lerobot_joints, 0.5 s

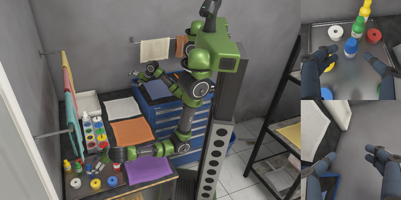R joints 16 -6 134 2 -100 -3, 538 -338 231, 91 -19 -37, 37 -8 93, 60, tips 0 -39 146, 12 38 147, -12 38 147. L joints 31 1 103 52 -78 58, 581 391 87, 68 18 -71, 26 -97 0, 54, tips 0 36 146, 12 -35 146, -12 -35 146. Torso joints 713. Base. Camera 134 1126 1104, 14 -81 -58, -99 -17 0
{"right_j1.pos": 16.0, "right_j2.pos": -6.0, "right_j3.pos": 134.3, "right_j4.pos": 2.1, "right_j5.pos": -100.3, "right_j6.pos": -2.9, "right_grip.pos": 48, "right_thumb_x.pos": 0.0, "right_thumb_y.pos": -39.4, "right_thumb_z.pos": 145.5, "right_index_x.pos": 11.5, "right_index_y.pos": 38.0, "right_index_z.pos": 146.9, "right_middle_x.pos": -11.5, "right_middle_y.pos": 38.0, "right_middle_z.pos": 146.9, "left_j1.pos": 31.0, "left_j2.pos": 0.6, "left_j3.pos": 103.1, "left_j4.pos": 51.8, "left_j5.pos": -78.2, "left_j6.pos": 57.6, "left_grip.pos": 42, "left_thumb_x.pos": 0.0, "left_thumb_y.pos": 35.8, "left_thumb_z.pos": 145.6, "left_index_x.pos": 11.5, "left_index_y.pos": -34.8, "left_index_z.pos": 146.3, "left_middle_x.pos": -11.5, "left_middle_y.pos": -34.8, "left_middle_z.pos": 146.3, "t1.pos": 713.0, "forward.pos": 0.0, "left.pos": 0.0, "turn_left.pos": 0.0}

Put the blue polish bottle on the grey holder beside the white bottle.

{"right_j1.pos": 16.1, "right_j2.pos": -6.0, "right_j3.pos": 134.3, "right_j4.pos": 2.1, "right_j5.pos": -100.3, "right_j6.pos": -2.9, "right_grip.pos": 47, "right_thumb_x.pos": 0.0, "right_thumb_y.pos": -39.2, "right_thumb_z.pos": 146.3, "right_index_x.pos": 11.5, "right_index_y.pos": 37.6, "right_index_z.pos": 146.8, "right_middle_x.pos": -11.5, "right_middle_y.pos": 37.6, "right_middle_z.pos": 146.8, "left_j1.pos": 30.0, "left_j2.pos": 2.9, "left_j3.pos": 97.0, "left_j4.pos": 51.9, "left_j5.pos": -74.8, "left_j6.pos": 55.5, "left_grip.pos": 39, "left_thumb_x.pos": 0.0, "left_thumb_y.pos": 32.8, "left_thumb_z.pos": 145.1, "left_index_x.pos": 11.5, "left_index_y.pos": -32.3, "left_index_z.pos": 146.3, "left_middle_x.pos": -11.5, "left_middle_y.pos": -32.2, "left_middle_z.pos": 146.4, "t1.pos": 713.0, "forward.pos": 0.1, "left.pos": 0.0, "turn_left.pos": 0.0}
